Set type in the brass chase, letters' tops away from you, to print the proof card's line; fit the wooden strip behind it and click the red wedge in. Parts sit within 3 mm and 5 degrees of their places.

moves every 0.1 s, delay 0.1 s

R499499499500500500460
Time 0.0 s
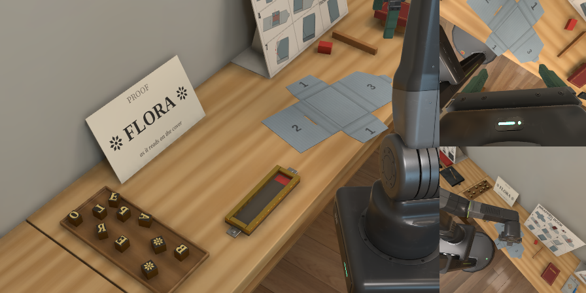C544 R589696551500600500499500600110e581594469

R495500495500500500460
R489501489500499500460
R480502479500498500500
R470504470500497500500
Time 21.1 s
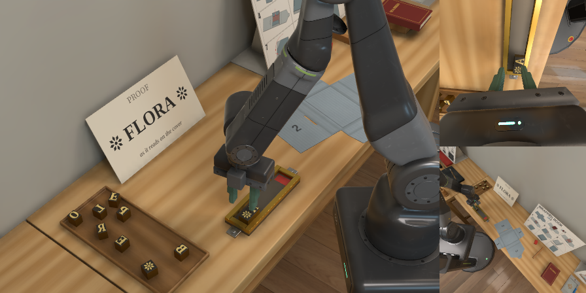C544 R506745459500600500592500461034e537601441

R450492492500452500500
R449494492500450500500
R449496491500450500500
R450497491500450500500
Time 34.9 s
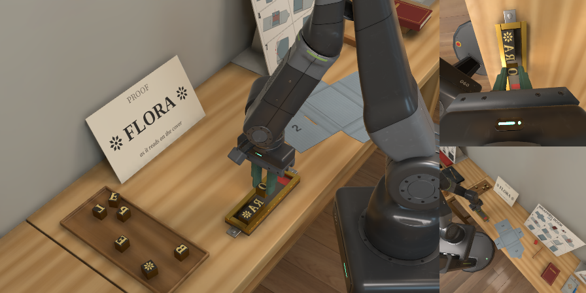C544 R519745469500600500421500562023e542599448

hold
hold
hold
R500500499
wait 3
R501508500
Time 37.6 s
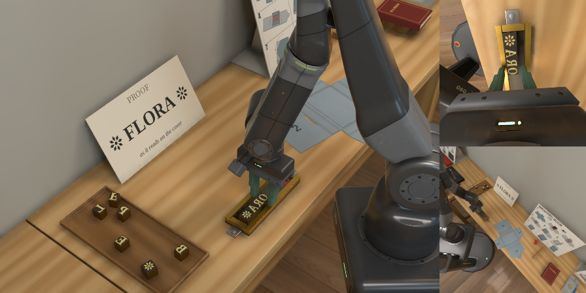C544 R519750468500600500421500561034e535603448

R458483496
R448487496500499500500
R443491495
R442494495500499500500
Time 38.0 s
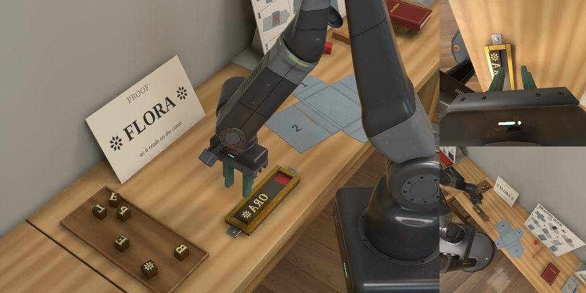C544 R503743467500600500421500561034e537601445

R443496495500499500500
R443497495500498501500
R442498495
R442500495
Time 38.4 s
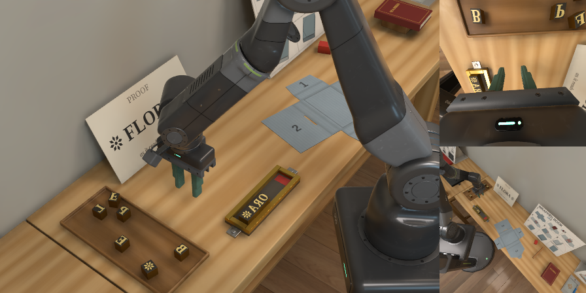C544 R477741465500600500419500559034e527607444

R443501495500499500500
R443502496
R446504496500499501500
R453506496499498501500
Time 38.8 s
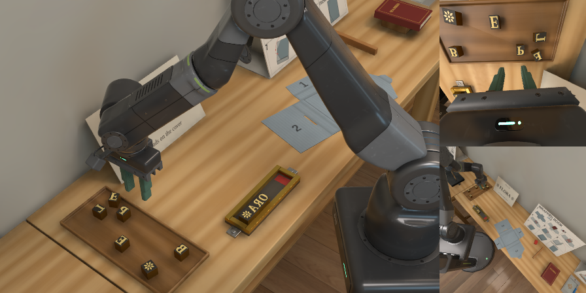C544 R451742463501600500419500558034e513617443

R464508496
R475509498
R486507499
hold
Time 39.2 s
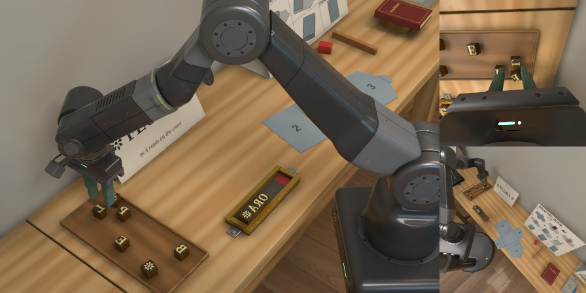C544 R434745462501600500418501557034e503627443

hold
hold
hold
R501509500
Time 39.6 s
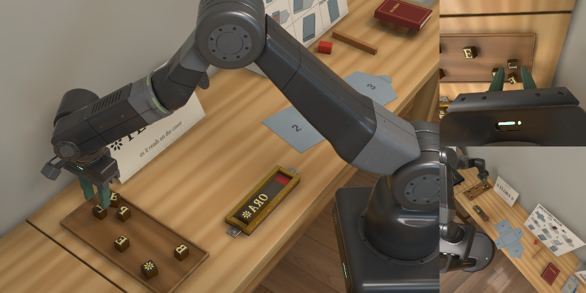C544 R433746462500600500418500557034e502629443

R501518500
R501518500
R501512500
hold
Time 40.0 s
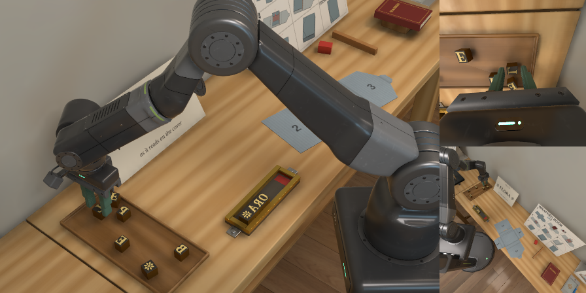C544 R433753462500600500418500557034e500632443

R501501499
hold
R501499500501500500479
hold
hold
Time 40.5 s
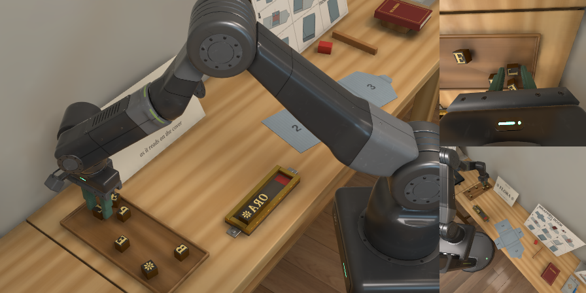C544 R433754462500600500418500557034e499632443

hold
hold
hold
hold
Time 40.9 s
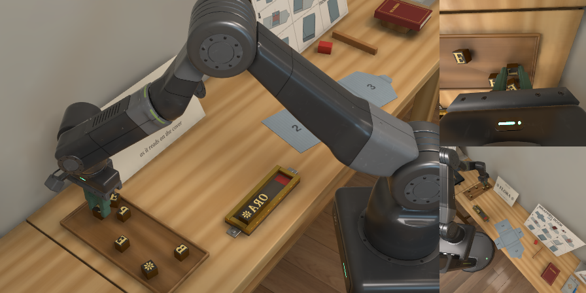C544 R433754462500600500418500557023e499632443

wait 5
R501492500
R502484500
R509477501
R520475502
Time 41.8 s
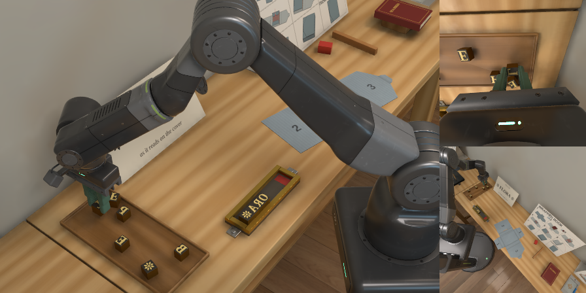C544 R434749462500600500418500557023e500631443

R539478505500501500500
R556484507
R564490508500501500500
R565494508500501500500
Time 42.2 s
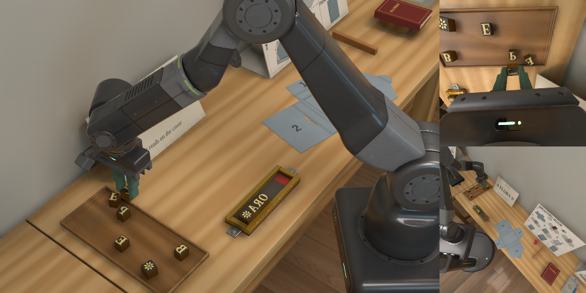C544 R452741464499600500418499558023e512618443

R565496509500501499500
R565497509500502499500
R565499508
R565500508500501500500
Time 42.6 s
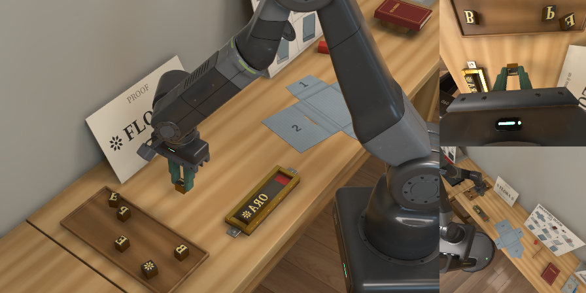C544 R481740468500600500420500560023e528607445

R565502508500501500500
R564504508500501499500
R558505508500501499500
R549507507
